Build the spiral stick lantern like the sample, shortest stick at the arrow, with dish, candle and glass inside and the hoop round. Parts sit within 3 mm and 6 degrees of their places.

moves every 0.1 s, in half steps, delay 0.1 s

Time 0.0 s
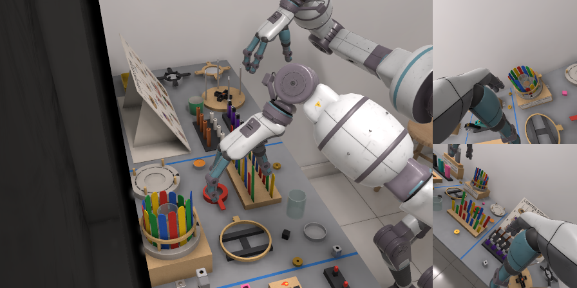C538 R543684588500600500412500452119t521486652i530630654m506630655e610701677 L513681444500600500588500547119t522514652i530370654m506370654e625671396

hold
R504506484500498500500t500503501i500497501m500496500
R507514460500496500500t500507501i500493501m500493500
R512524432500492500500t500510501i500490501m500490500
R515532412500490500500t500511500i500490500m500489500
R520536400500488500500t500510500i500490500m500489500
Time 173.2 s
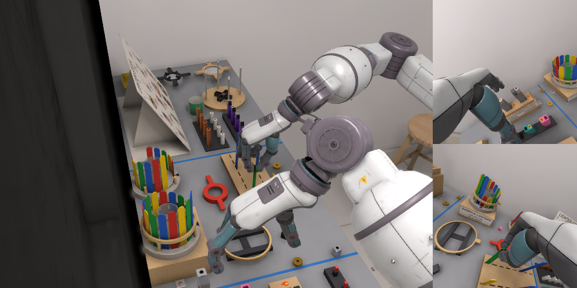C538 R526712493492600500401492493000t522545653i525568655m508554593e637673578 L517666382500600500596500527119t522514652i530370654m506370654e614663315

R500472500t500503500i500496500
R500462500t500503501
R498454499500502500500t500499500i500499499
R490442503500510500500t501504499i501494498m500500498
R476432508500516500500t501508497i501491497m500499496
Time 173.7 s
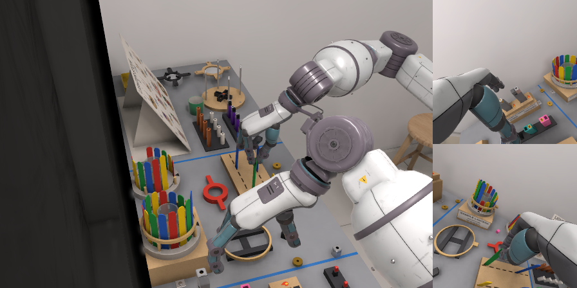C538 R525702494492600500400492496000t521546653i525565655m508554593e636670576 L517666382500600500596500527119t522514652i530370654m506370654e614663315

R447436514500526500500t502511496i502489496
R419450520500534500500t501511496m500500496
R400472525500538500500t501511496i502490496m500500496
R392492529502538501500m500500496e439446442
R390502530501538503500m500500496e434458438
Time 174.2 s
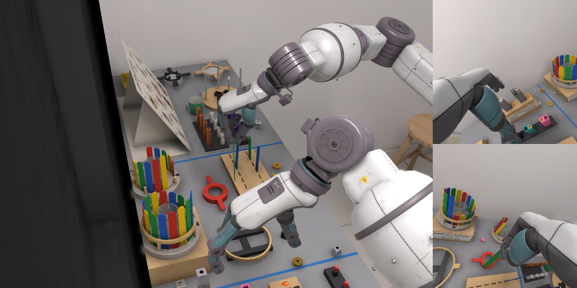C538 R505692499493600501403493524000t521547652i526564655m508554586e624655565 L517666382500600500596500527119t522514652i530370654m506370654e614663315

R390504530501538503500
R390504530501538503500m500500496
R390504528503538503500
R392504529503538503500m500501497
R399508527501536503500
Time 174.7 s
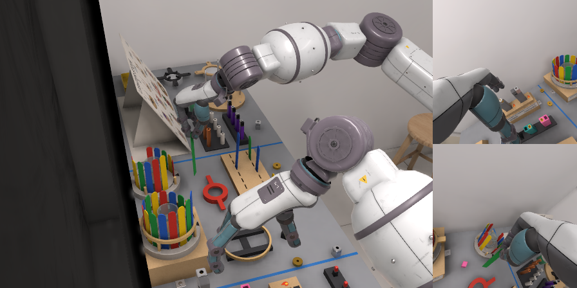C538 R478692507493600504416492554000t521547652i526564655m509554581e606645545 L517666382500600500596500527119t522514652i530370654m506370654e614663315

R423520521501528503500
R450534513503518503500m500501498
R477542508
R493542506
R501526503
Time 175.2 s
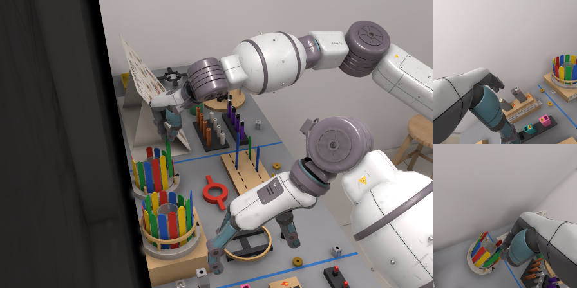C538 R466700510493600506425491565000t521547652i526564655m509556578e598647535 L517666382500600500596500527119t522514652i530370654m506370654e614663315

R500512500500500500500
hold
hold
R497508501e499510504
R497518501
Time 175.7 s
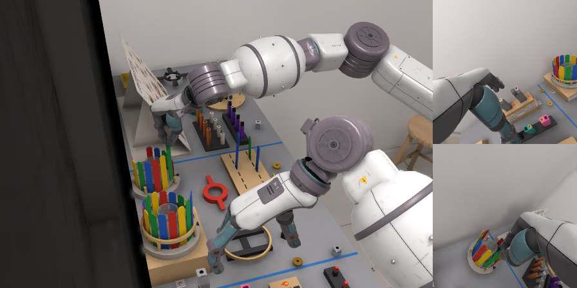C538 R466701510493600506424491565000t521547652i526564655m509556578e597648535 L517666382500600500596500527119t522514652i530370654m506370654e614663315

R497526501
R497524501
R499522502
R499520502
R497518503
